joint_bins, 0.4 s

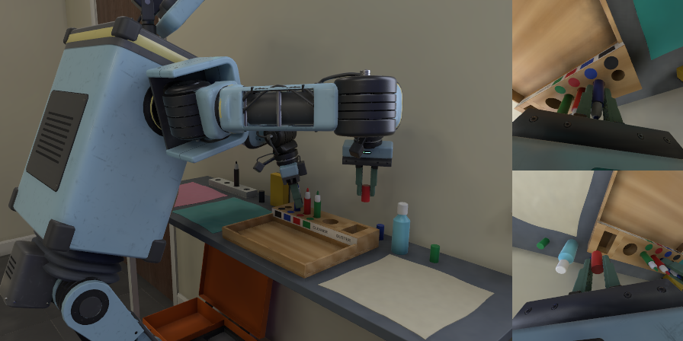R joints -55 107 75 113 -90 75 -173, 464 -368 160, 15 9 -98, -55 84 -1, 19. L joints 101 -3 -93 82 -112 75 -137, 467 -137 74, 19 -18 -96, 71 71 0, 18. Torso joints 437. Base. Camera -398 -989 452, 62 75 -23, 77 -64 0

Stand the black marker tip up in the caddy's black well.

128 128 128 128 128 128 128 22 128 128 128 128 128 128 128 70 128 128 128 128
